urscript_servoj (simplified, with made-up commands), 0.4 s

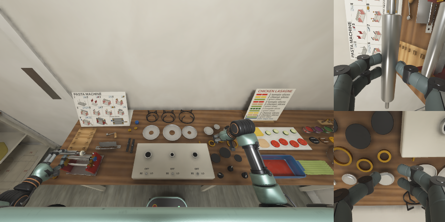R joints -1 23 112 23 -96 -83, 456 -330 192, 23 0 -97, -3 100 -1, 24, tips 0 -21 146, 12 20 147, -12 20 147. L joints -60 73 86 -115 -38 -170, 367 586 194, 92 -4 -39, -39 -1 -92, 17, tips 0 17 145, 12 -17 146, -12 -17 146. Torso joints 945. Base. Head 0 49. Camera 128 -1 844, 66 0 -76, 0 -100 0
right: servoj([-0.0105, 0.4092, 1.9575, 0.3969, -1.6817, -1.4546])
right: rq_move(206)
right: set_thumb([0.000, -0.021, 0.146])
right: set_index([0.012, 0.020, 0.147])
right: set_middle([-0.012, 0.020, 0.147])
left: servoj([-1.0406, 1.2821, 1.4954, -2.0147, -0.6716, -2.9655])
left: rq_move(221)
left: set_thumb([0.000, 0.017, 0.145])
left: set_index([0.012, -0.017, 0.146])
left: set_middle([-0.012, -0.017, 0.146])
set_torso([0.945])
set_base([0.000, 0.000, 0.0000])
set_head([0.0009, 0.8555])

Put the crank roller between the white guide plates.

right: servoj([-0.0069, 0.3983, 1.9576, 0.3849, -1.6881, -1.4588])
right: rq_move(207)
right: set_middle([-0.012, 0.020, 0.146])
left: servoj([-1.0196, 1.2657, 1.4812, -2.0549, -0.6588, -2.9356])
left: rq_move(251)
left: set_thumb([0.000, -0.017, 0.125])
left: set_index([0.012, 0.014, 0.130])
left: set_middle([-0.012, 0.013, 0.130])
set_base([-0.025, -0.060, -0.0001])
set_head([0.0024, 0.8550])
